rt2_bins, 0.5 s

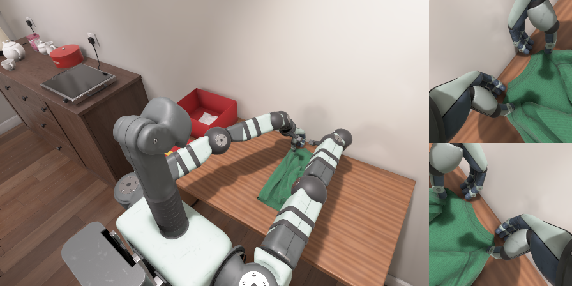R 732 -86 21, -8 9 -99, 96 28 -5, 31, tips 12 18 105, 18 61 105, 3 62 105, -10 62 102. L 712 33 20, -8 -12 -99, -99 10 7, 32, tips 12 -17 105, 18 -61 105, 3 -62 105, -11 -62 102. Base. Camera -92 -342 863, 50 55 -67, 66 -74 -11

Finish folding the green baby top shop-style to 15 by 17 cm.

0 128 128 128 128 128 128 156 128 128 128 128 128 128 128 128 128 128 128 128 127 128 127 128 128 128 155 128 128 128 128 128 128 128 128 128 128 128 128 128 128 128
